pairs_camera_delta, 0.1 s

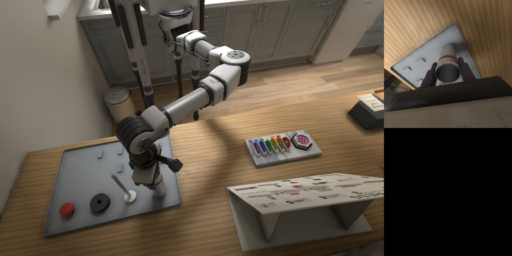R -116 152 560, 2 62 79, -10 78 -61, 48. Base. Camera 1533, -1 -62 -78

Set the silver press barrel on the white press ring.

position x=+19 y=-21 z=-17 rotation rx=-0.1 ry=-2.5 rz=-3.1 grip=-5
